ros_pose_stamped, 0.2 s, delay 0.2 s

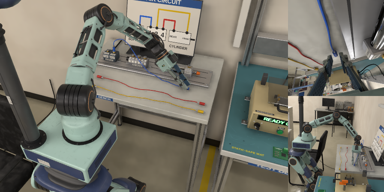R 590 -240 32, -6 -70 -71, 100 -9 0, 26. Camera -519 -489 911, 70 30 -65, 39 -92 -1
pose: {position: {x: 0.5902, y: -0.2395, z: 0.0321}, orientation: {x: 0.681, y: 0.625, z: -0.283, w: 0.258}}
gripper: {position: 0.0259}

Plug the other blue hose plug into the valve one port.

pose: {position: {x: 0.5899, y: -0.2395, z: 0.0213}, orientation: {x: 0.681, y: 0.625, z: -0.283, w: 0.258}}
